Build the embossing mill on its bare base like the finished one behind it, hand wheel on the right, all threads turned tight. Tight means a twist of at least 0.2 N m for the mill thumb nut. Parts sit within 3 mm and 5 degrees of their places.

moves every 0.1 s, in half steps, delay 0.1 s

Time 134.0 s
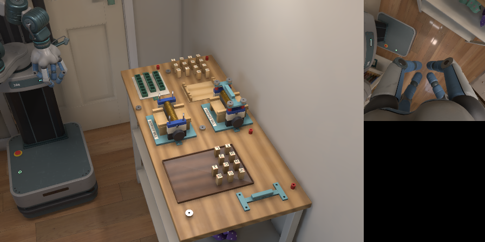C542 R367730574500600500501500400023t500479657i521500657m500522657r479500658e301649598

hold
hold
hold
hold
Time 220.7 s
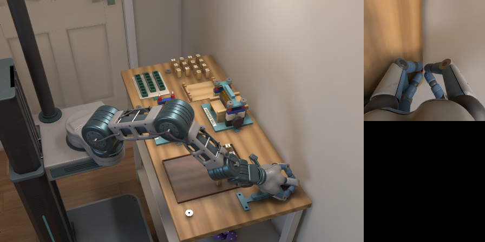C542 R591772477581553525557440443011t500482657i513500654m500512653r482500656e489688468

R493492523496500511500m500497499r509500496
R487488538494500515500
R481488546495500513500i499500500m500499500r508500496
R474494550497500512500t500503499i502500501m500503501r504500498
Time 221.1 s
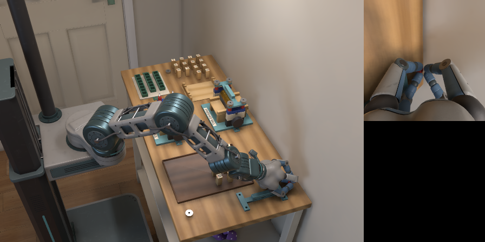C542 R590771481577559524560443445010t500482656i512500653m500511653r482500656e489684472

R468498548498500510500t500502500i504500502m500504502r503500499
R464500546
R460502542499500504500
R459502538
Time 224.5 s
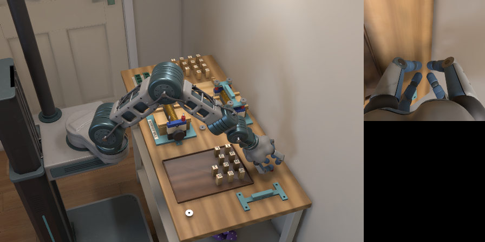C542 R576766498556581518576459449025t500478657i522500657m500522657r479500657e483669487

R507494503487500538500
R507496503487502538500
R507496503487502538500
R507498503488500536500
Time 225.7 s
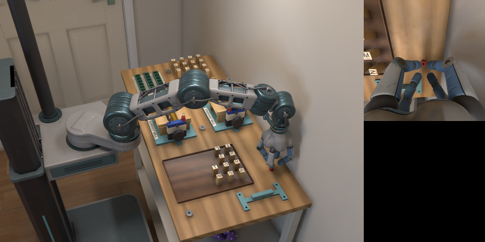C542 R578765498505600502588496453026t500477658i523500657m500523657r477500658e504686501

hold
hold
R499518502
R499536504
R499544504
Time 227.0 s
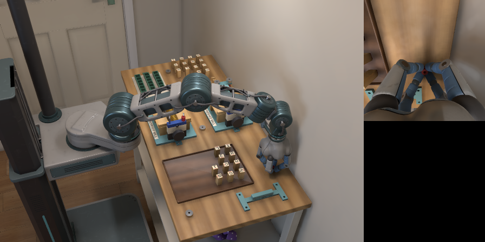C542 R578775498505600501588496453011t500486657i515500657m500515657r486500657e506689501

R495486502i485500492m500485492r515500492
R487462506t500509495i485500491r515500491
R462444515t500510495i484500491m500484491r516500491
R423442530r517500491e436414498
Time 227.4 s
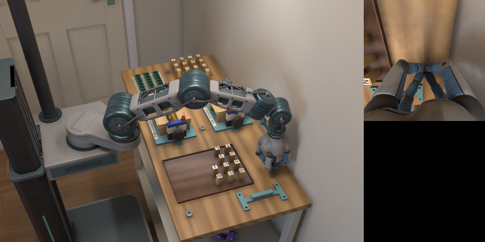C542 R576770499505600501588496453009t500486656i515500657m500515656r486500656e504686501

R395448542t500511494i482500490m500483490r517500490
R381450545
R379454549
R379456549
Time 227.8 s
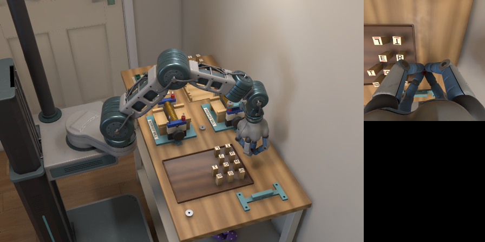C542 R555759508506600501588495453009t500486656i515500657m500515656r486500656e488667502

R377456548i482500489m500482489r518500489
R377456548
R379456549
R379456549i481500489
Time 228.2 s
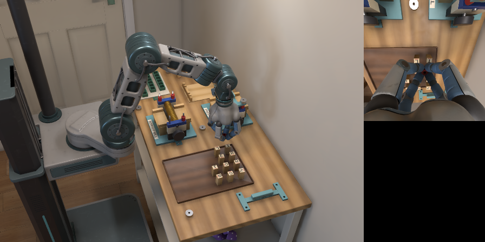C542 R530750518507600501588495453009t500486656i515500656m500515656r486500656e466654503

R379456549
R379456549
R382462548t500512494i481500488m500481489r519500489
R384470546
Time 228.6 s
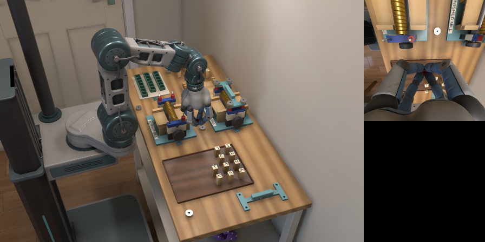C542 R506741528507600501588495453009t500486656i515500656m500515656r486500656e444648500

R397478541e449510454
R418486534
R444492523
R465496516
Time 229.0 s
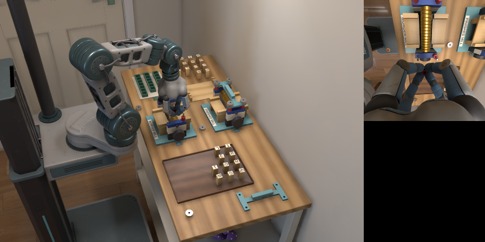C542 R486737536506600501588495453009t500486656i515500656m500514656r486500656e431650491

R481498510
R492500503
hold
hold
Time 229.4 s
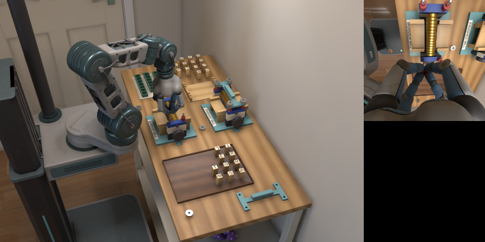C542 R483737538505600501588496453009t500486656i515500656m500514656r486500656e430651488

hold
hold
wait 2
R499514502499500502500
R499528504
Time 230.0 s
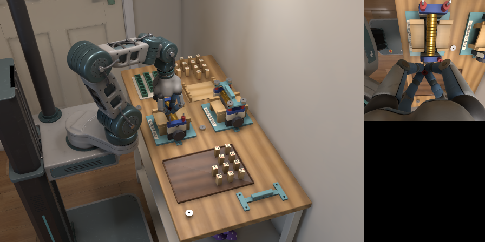C542 R483737538505600501588496453009t500486656i515500656m500514656r486500656e430651488

R499530502
R500522500e511494504
R500520500e512494503
R498524499e513494505
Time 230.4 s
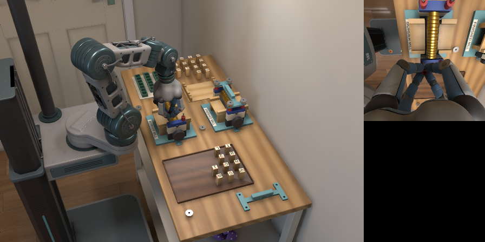C542 R483743538504600501588497453009t500486656i515500656m500514656r486500656e433650490

R500532500e515494510
R500538500t500508495i486500492m500486492r514500492e516494513
R500532500t500503499i495500498m500495498r505500498e515498510
R500520500t500499500i501500500m500501500r499500500
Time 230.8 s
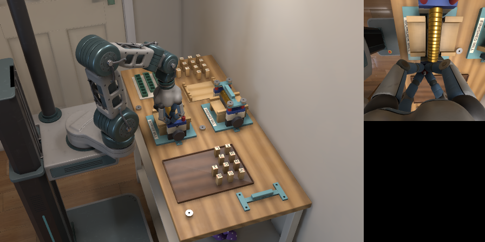C542 R483750538504600501588497453010t500486656i515500656m500515656r486500656e436649492

Rt500497500i503500500m500503500r497500500
R500502500t500496500i504500500m500504500r496500500
hold
Rt500497500r497500500
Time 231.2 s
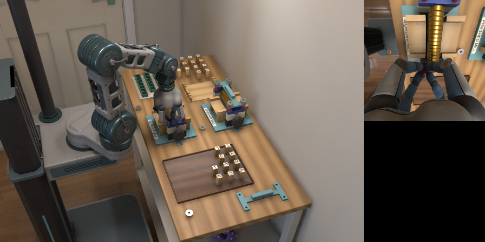C542 R483751538504600501588497453016t500483656i518500656m500518657r483500657e437649493

Rt500498500r497500500
R500486500t500498501i501500501m500502501
R500460500i502500501
R513440488t500490501i511500501m500511501r490500501
R538436470t500490500i510500500m500510500
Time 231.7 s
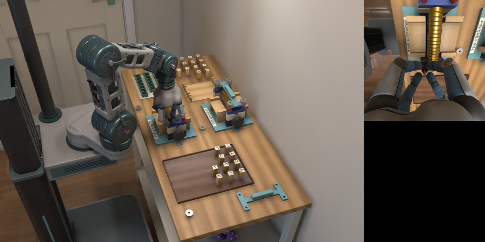C542 R483748538504600501588497453022t500479657i520500657m500521657r479500657e436649492

R565454446499500502500
R587486429
R597512418499500502500
R601528415
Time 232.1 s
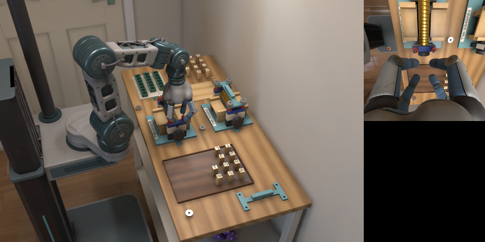C542 R494739528504600501588497453041t500469657i530500657m500530657r470500658e435649491

R601532415e574510508
R601534415498500499500e582518500
R600536417498500499500e586524496
R600536417498500499500e587530492
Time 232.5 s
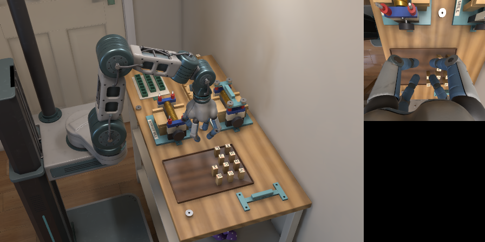C542 R514745510502600501589499454042t500469657i530500657m500530657r470500658e449651493

R600536417498500499500e588538486
R600534417498500499500
R600534417
R600534417498500499500
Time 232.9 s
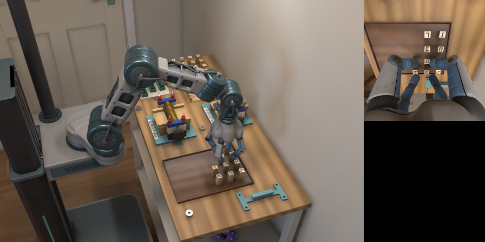C542 R534752493501600501589500454042t500469657i530500657m500530657r470500658e468658490

R598536421
R592536425498500499500
R579534437
R562528452
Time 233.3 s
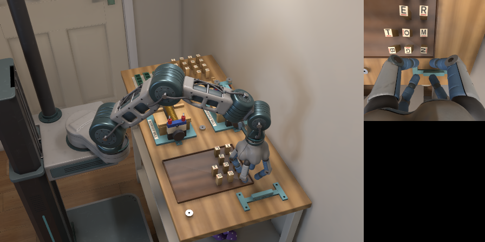C542 R554759476500600500589501454042t500469657i530500657m500530657r470500658e486671485

R543520468
R527512481
R514506491
R506502496
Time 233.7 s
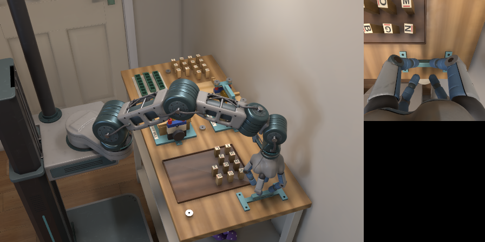C542 R563763468500600500589500454042t500469657i530500657m500530657r470500658e495681483

R502502501500500500500
hold
hold
hold
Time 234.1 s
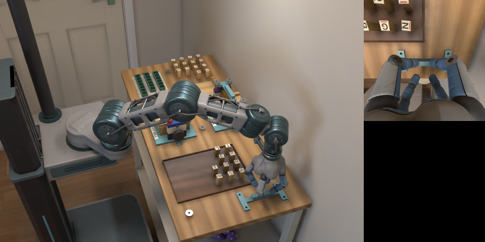C542 R564763467500600500589500454042t500469657i530500657m500530657r470500658e495682483

R501516503
R500534504
R500544504
R499538502t500506500i494500500m500494500r506500499
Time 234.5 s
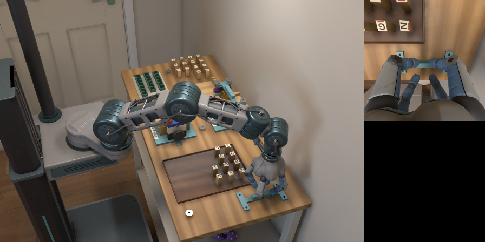C542 R564766467500600500589500454042t500469657i530500657m500530657r470500658e496684483

R500528500t500511500i490500500m500490500
R500518500t500505500i495500500m500495500r506500500
Rt500505500i495500500m500495500r504500500
Rt500501500i497500500m500501500r504500500
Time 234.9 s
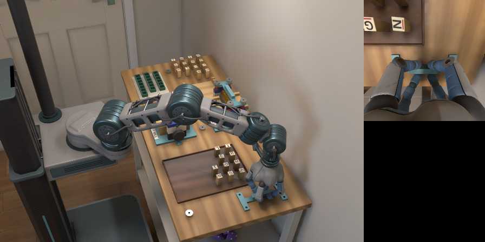C542 R564773468500600500589500454028t500477658i523500657m500524658r475500657e497686482

Rt500507497i490500496m500490496r509500496
Rt500513493i481500489m500479489r519500490
Rt500516492i477500487m500475487r523500487
R497484503t500514493i479500488m500477488r521500488
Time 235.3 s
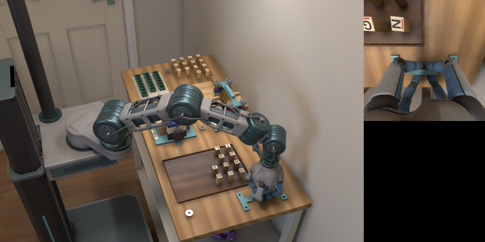C542 R564774468500600500589500454022t500480656i520500656m500522657r478500657e497686482

R493458508500498500500t500515492i477500487m500475486r523500487
R477432525500488500500t500516492i476500486m500474485r524500486e467456506
R453418552500474500500
R429424575500460500500
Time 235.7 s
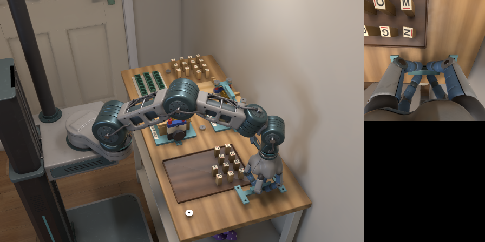C542 R561764471500600500591500459021t500480656i520500656m500521656r479500656e494681483

R416440591500452500500
R409454597499450502500
R407460598501450503500
R406464600501448503500
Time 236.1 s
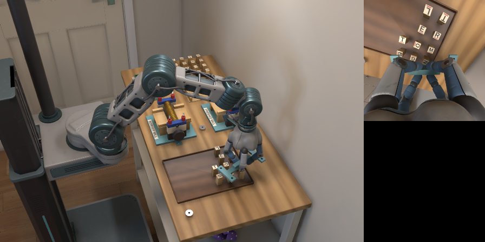C542 R547753487501600499599499486021t500480656i520500656m500521656r479500656e478664490

R406464600501448503500
R408464601501448503500
R408464601501448503500
R408464601499448502500
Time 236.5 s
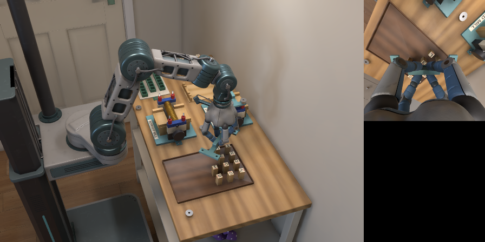C542 R526745511501600500596499527021t500480656i520500656m500521656r479500656e461655495

R406464600499448502500
R407466603501448503500
R407470603501448503500
R407476603501448503500
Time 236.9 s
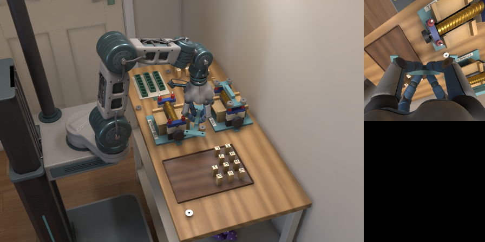C542 R509739529501600500583500556021t500480656i520500656m500521656r479500656e448650498

R408484601501450503500
R419492588499456502500
R435494571499464502500
R454496551502474501500
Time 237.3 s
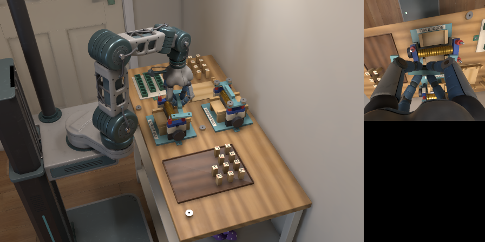C542 R490735551501600499556500583021t500480656i520500656m500521656r479500656e443649500

R472496532502484501500
R485498516501490503500
hold
R499500502
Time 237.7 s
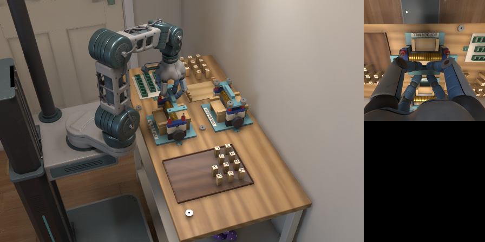C542 R484735557500600500546500589021t500480656i520500656m500521656r479500656e443649501

R500498500
hold
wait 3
R499518502
R497534503
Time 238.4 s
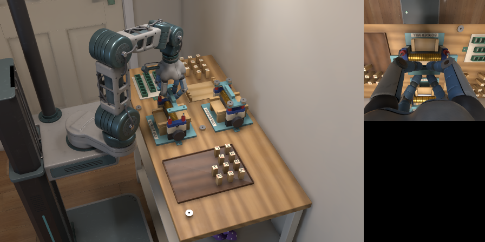C542 R484735557500600500547500589021t500480656i520500656m500521656r479500656e444649502

R497532503
R499522502
R500520500
R500522500t500511495i481501490m500480489r519501490
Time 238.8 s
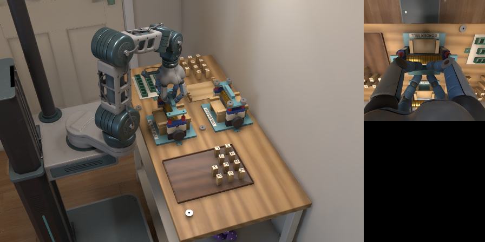C542 R484741558500600500546500589021t500480656i520500656m500521656r479500656e445649504

R500520500t500504498i493500497m500493497r507500497
R500516500t500499500i501500500m500501500r499500500
R500508500t500497500i503500500m500503500r497500500
Rt500496500i504500500m500504500r496500500
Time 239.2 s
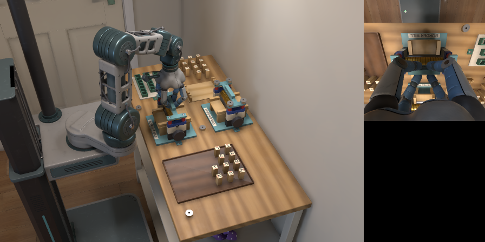C542 R484745558500600500547500589024t500479656i521500657m500522657r478500657e446649505

hold
hold
Rt500499500i502500500m500501500
R500488500t500498500i502500500m500501500r499500500
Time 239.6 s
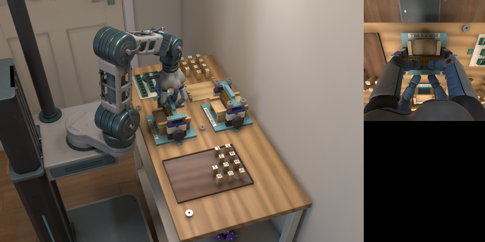C542 R484746558500600500547500589032t500475656i525500657m500526657r474500657e446649505

R500466500t500497501i502500501m500502501r499500501
R518454499500504500500t500500501i498500499m500498499r502500499
R547454495500508500500t500506498i490500496m500490496r509500496
R579476491500512500500t500502499i496500499m500495499r504500499e526510515
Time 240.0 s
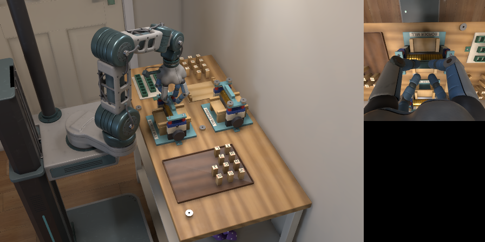C542 R485740557500600500547500588035t500473657i526500657m500527657r473500657e445649503

R600508488500516500500t500506497i490500496m500490496r510500496
R598544487500516500500t500497502i505500503m500505503r495500503
R587572494501514498500
R566588496499510497500m500507503r493500503
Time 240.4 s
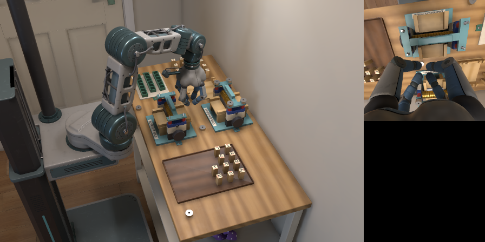C542 R505742555499600500557501582025t500477656i521500656m500521656r479500655e454652509

R546592493499508497500
R532582496501506498500
R520566497501504498500i501500500
R513544499
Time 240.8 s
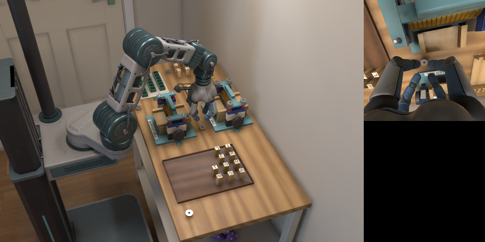C542 R515760554499600500561501579032t500474658i525500658m500526658r474500657e465657516

R507528499
R504516500501502498500
hold
hold
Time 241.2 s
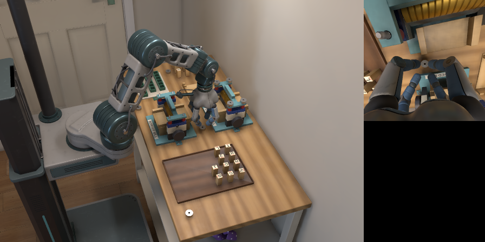C542 R516765553500600500562500578032t500474658i526500658m500526658r474500657e468659518

R500500500
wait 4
R499514502
R499528502
R499538502
